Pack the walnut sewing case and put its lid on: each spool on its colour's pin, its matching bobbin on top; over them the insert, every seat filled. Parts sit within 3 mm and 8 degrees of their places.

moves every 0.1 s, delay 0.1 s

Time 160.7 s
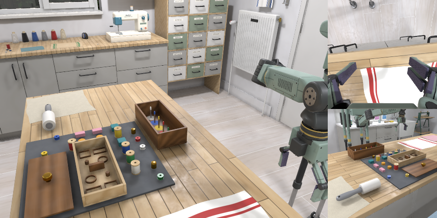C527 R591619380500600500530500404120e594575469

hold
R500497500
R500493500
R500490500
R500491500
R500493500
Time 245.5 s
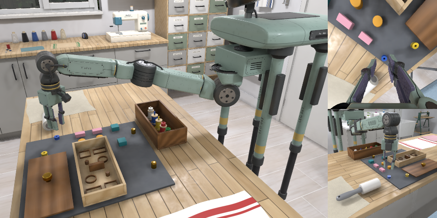C527 R395625467495600503456500410031e479586500

R499500500500500501500
hold
hold
R498509500500500500503
R496518500
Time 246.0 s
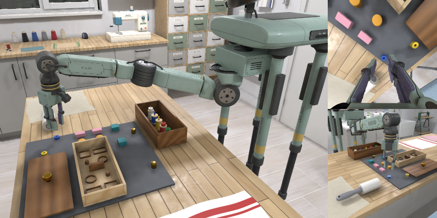C527 R395625467494600503456500410031e479586501

R494524500
R494525500
R495523500
R496518500
R497510500
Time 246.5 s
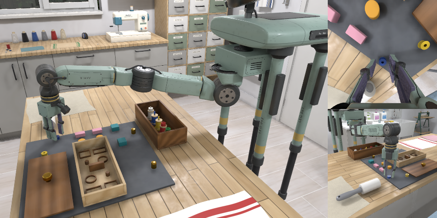C527 R392638467494600503456500410034e478591500

hold
hold
hold
R500500500500500500478
hold
hold
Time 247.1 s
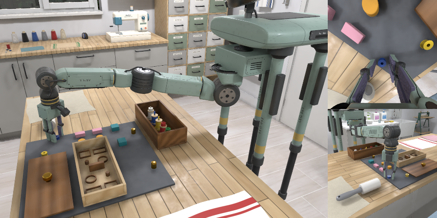C527 R392639467494600503456500410032e478593500

hold
hold
hold
hold
hold
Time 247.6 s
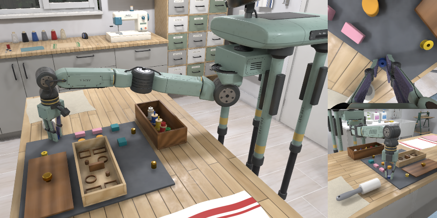C527 R392639467494600503456500410019e478593500

R500500500500500500504
hold
hold
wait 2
R502491500
R506483501500501500500
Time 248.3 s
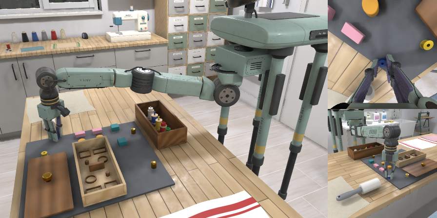C527 R392639467494600503456500410019e478593500

R515482505500503500500
R525486509500505500500
R534487512499507500500
R543487515499509499500
R549489517500510498500
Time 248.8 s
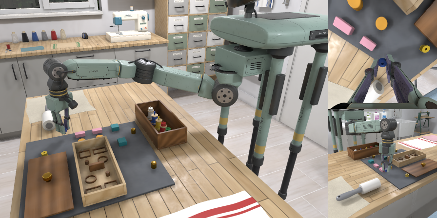C527 R402631471493600504450499414019e479588519

R552489517500511498500
R552488517499511498500
R551488518499510498500
R551489518500510498500
R551490517500511499500
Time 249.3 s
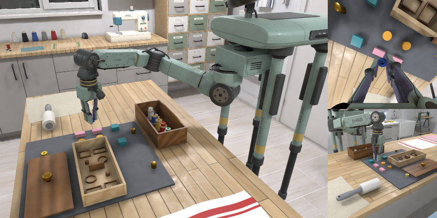C527 R429625480494600504434499425019e489583546

R551490516500511499500
R552490517500511498500
R552491517500511498500e525496529
R551493517500511498500
R552495518500511498500
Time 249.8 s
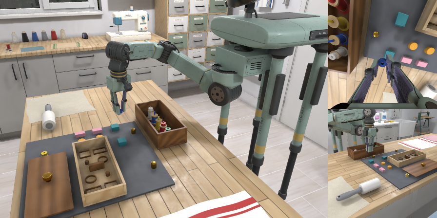C527 R457620490494600506420499439019e502579564

R552496517500510499500
R552499517500510499500
R547503515500510499500
R537508512499508498500
R521513507499505498500
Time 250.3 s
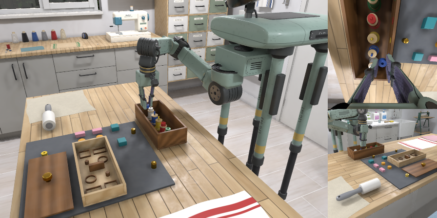C527 R484619499495600507410499456019e519577578

R508513503
R502508500
hold
hold
hold
